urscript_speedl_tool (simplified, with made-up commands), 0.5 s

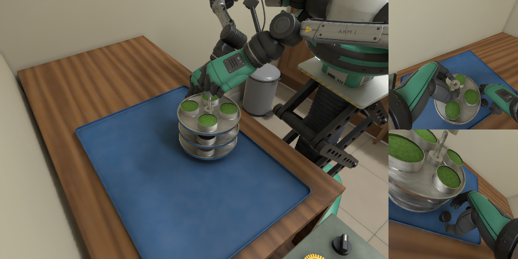R 29 525 674, 1 100 1, -89 1 -46, 49, tips 15 15 124, 23 79 126, 6 79 125, -10 40 66, -22 39 60. L 39 372 545, -22 87 45, 89 -1 45, 11, tips 16 -29 124, 15 -65 125, 7 -45 63, -11 -43 56, -22 -42 51. Camera 1410, -1 69 72, 100 1 0

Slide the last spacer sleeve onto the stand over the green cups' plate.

right: speedl(in_tool([0.000, 0.000, 0.000, 0.00, 0.00, 0.00]), a=5)
right: rq_move(127)
right: set_thumb([0.000, 0.000, 0.000])
right: set_index([0.000, 0.000, 0.000])
right: set_middle([0.000, 0.000, 0.000])
right: set_ring([0.000, 0.000, 0.000])
right: set_little([0.000, 0.000, 0.000])
left: speedl(in_tool([-0.009, -0.001, 0.016, 0.00, 0.00, 0.00]), a=5)
left: rq_move(255)
left: set_thumb([0.000, 0.000, 0.000])
left: set_index([0.000, 0.000, 0.000])
left: set_middle([0.000, 0.000, 0.000])
left: set_ring([0.000, 0.000, 0.000])
left: set_little([0.000, 0.000, 0.000])
